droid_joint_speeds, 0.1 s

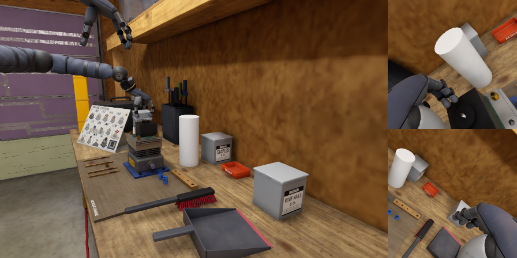R joints 126 8 -83 97 -90 97 -90, 436 72 573, 0 0 -100, 100 0 0, 96, tips 15 -12 123, 21 106 124, 4 106 125, -13 107 122, -28 104 102. L joints 94 59 -104 75 80 -46 25, 663 423 295, 0 0 -100, -100 -4 0, 50, tips 15 -14 124, 23 -79 126, 6 -79 125, -10 -40 66, -21 -39 60. Torso joints 889. Base. Camera 290 -642 482, 52 82 -23, 85 -53 1

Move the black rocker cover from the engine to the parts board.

[-0.01, 0.01, 0.00, 0.00, -0.01, -0.01, -0.01, 0.00, 0.000, 0.000, 0.000, 0.000, 0.000, 0.000, 0.000, 0.000, 0.000, 0.000, 0.000, 0.000, 0.000, 0.000, 0.000, -0.20, -0.09, 0.04, -0.17, 0.15, 0.18, -0.26, 0.47, 0.000, 0.000, 0.000, 0.000, 0.000, 0.000, 0.000, 0.000, 0.000, 0.000, 0.000, 0.000, 0.000, 0.000, 0.000, 0.000, 0.000, 0.000, 0.00]
